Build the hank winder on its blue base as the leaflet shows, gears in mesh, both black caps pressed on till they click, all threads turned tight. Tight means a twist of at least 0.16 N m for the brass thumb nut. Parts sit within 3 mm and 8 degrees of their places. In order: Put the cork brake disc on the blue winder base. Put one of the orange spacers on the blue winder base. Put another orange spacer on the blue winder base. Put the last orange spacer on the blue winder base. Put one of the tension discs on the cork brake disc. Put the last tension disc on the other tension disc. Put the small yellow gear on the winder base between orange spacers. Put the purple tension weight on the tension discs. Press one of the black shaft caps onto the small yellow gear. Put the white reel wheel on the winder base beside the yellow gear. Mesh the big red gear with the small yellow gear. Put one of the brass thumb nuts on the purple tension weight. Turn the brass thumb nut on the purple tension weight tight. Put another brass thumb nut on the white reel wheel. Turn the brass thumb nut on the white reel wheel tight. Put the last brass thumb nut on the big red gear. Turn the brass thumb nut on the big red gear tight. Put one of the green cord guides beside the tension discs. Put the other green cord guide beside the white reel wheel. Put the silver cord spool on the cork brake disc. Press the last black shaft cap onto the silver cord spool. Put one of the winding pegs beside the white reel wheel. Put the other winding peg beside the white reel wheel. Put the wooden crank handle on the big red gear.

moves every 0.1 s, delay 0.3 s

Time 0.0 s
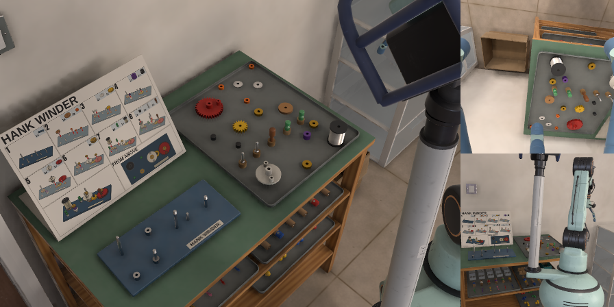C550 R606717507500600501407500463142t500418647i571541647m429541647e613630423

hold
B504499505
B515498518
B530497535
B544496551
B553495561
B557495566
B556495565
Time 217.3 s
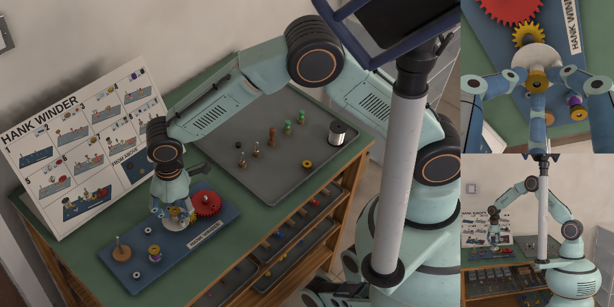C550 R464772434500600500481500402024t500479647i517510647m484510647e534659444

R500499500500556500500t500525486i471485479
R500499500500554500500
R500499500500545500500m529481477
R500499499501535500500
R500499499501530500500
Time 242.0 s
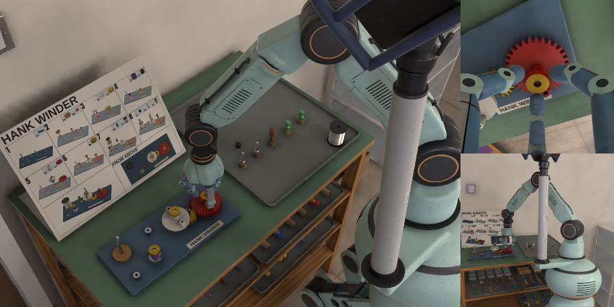C550 R481778451500600500598500482033t500476647i521512647m479512646e541652453

R500500500500510500500t500505500i495497500m504498500
R500500500500529500500t500501500i499500500m504498500
R500500500500548500500t500501500i498499499m501500500
R500500500501557500500t500505497i492497496m505496497
R500500500501559500500t500510495i487494493m509493494
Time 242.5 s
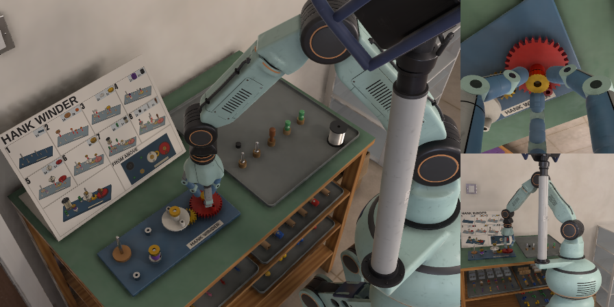C550 R481778451500600500595500468023t500481647i517509648m483510647e541652453

R500500500500560500500t500513494i484492492m513491492
R500500500500559500500t500512495m512491493
R500500500500560500500
R500500500501559500500
R500499500501559500500
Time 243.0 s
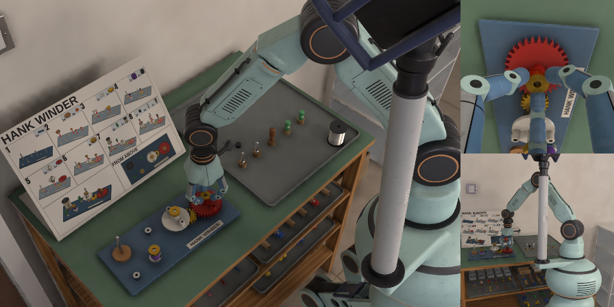C550 R481778451500600500518500402021t500482646i516509646m484510646e541652453

R500499500500559500500
R500500500500560500500
R500500500500559500500
R500500500500559500500
R500500500500559500500
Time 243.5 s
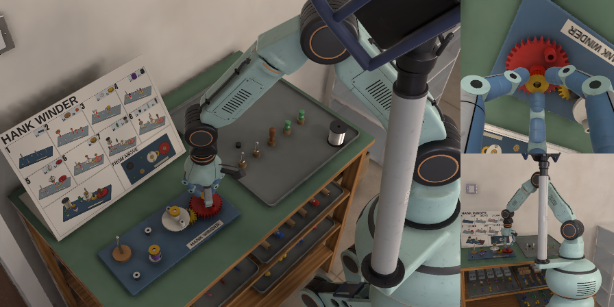C550 R481778451500600500420500440021t500482646i516509646m484509646e541652453

R500499500501559500500
R500499500501560500500
R500500500501559500500
R500500500500559501500
R500500500500560501500
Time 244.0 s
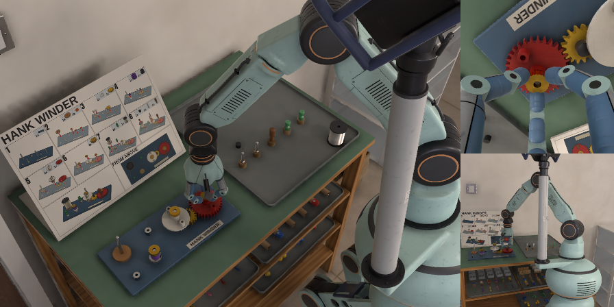C550 R481778451500600500411500545021t500482647i516509646m484509646e541653453

R500500500500559500500
R500500500501559500500
R500500500501559500500
R500499500500559500500
R500499500500559500500
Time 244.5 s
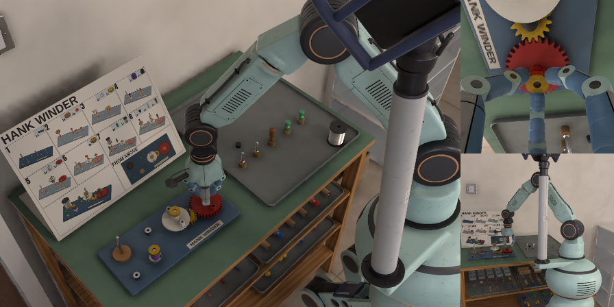C550 R481778451500600500500500600021t500482646i516509646m484509646e541653453

R500500500501559500500i487492493
R500500500501556500500
R500499500500535500500
R500499500500513500500
Rt500510496i489493495m510493495
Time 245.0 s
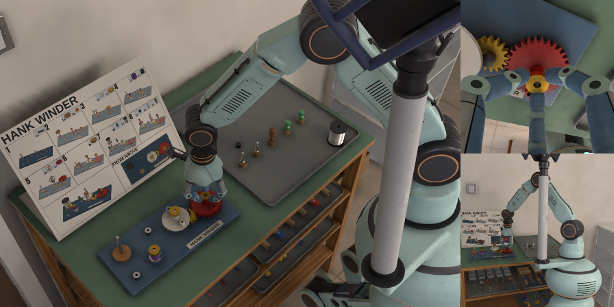C550 R481778451500600500589500546021t500482646i516509646m484509646e541653453

Rt500508497i491494496m508494496
hold
R500500500
R500500500500499500500t500504498i495497498m504497498
R500500500500497500500t500500499i499500500m501500500
R500500500500484500500t500498500i502501500m498501500
R500500500500462500500t500496500i504502500m497502500
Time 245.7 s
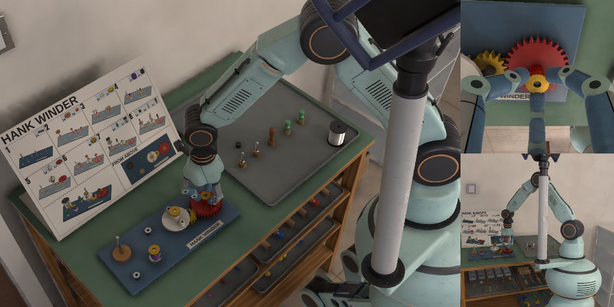C550 R481778451500600500596500526021t500482647i516509647m484509646e541653453

R500500500499446500500t500495500i505502499m496503499
R500500500499441500500m496503500
R500500500500440500500m498501500
R500500500500440500500i501501500
R500500500499441500500
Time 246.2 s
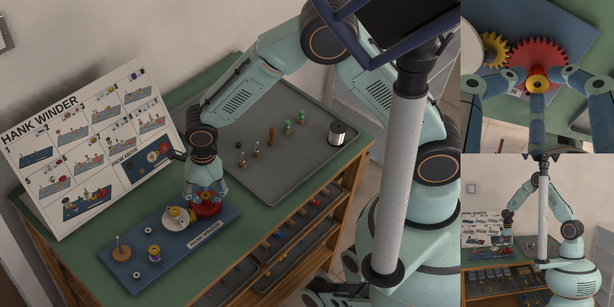C550 R481778451500600500579500561028t500478647i519511647m481511646e541652453

R500500500499440500500
R500500500500440500500
R500500500500440500500
R500500500500441500500
R500500500500441500500
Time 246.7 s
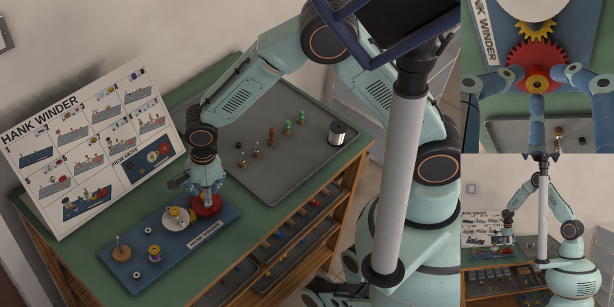C550 R481778451500600500469500595034t500475647i521512646m478512646e541652453

R500500500500441499500
R500500500500440499500
R500500500499440500500
R500500500499440500500
R500500500500441500500
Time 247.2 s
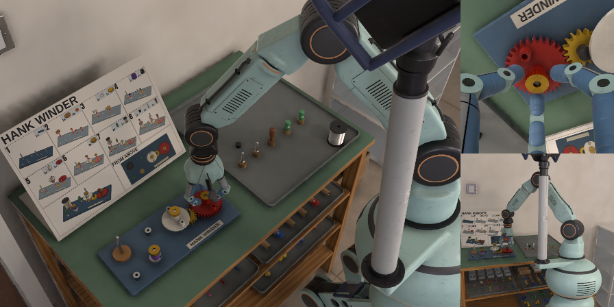C550 R481778451500600500401500515034t500475647i521512646m478512646e541652453

R500500500500441500500
R500500500500441500500
R500500500500440500500
R500500500500440500500
R500500500500440500500
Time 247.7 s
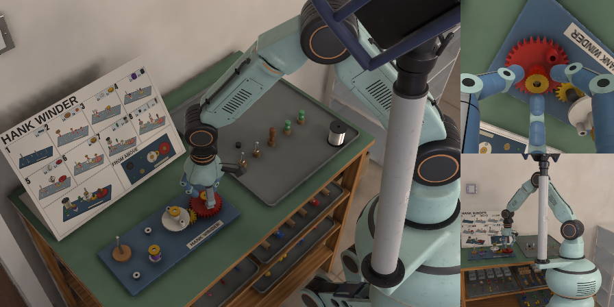C550 R481778451500600500434500424034t500475647i521512646m478512646e541652453

R500500500500439500500
R500500500500440500500
R500500500500441499500
R500500500499441499500
R500500500499453500500
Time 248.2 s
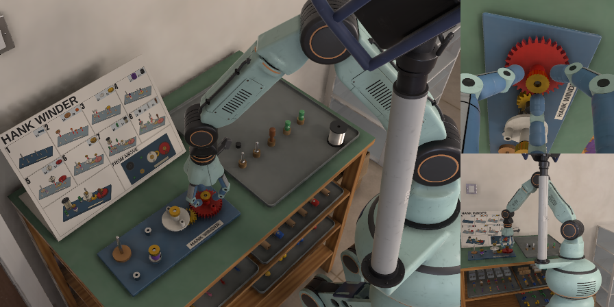C550 R481778451500600500550500413034t500475647i521512646m478512646e541652453

R500500500500477501500
hold
R500500500500500500500
hold
R500500500500501500500t500505500i496498500m504498500
